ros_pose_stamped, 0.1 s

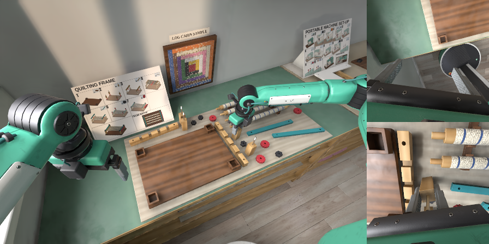R 523 -395 66, 0 0 -100, -13 -99 0, 27. L 584 157 314, 0 0 -100, -71 -71 -1, 110. Base. Camera 296 112 709, 52 -42 -75, -67 -74 -5
right_pose: {position: {x: 0.5233, y: -0.3950, z: 0.0659}, orientation: {x: -0.998, y: 0.064, z: -0.002, w: 0.001}}
right_gripper: {position: 0.0271}
left_pose: {position: {x: 0.5844, y: 0.1571, z: 0.3140}, orientation: {x: -0.923, y: 0.384, z: -0.001, w: 0.002}}
left_gripper: {position: 0.1100}
base: {forward: 0.0000, left: 0.0000, turn_left: 0.000}

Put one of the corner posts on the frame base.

right_pose: {position: {x: 0.5235, y: -0.3952, z: 0.0756}, orientation: {x: -0.998, y: 0.064, z: -0.002, w: 0.001}}
right_gripper: {position: 0.0009}
left_pose: {position: {x: 0.5845, y: 0.1570, z: 0.3140}, orientation: {x: -0.923, y: 0.384, z: -0.001, w: 0.002}}
base: {forward: -0.0001, left: -0.0001, turn_left: -0.001}
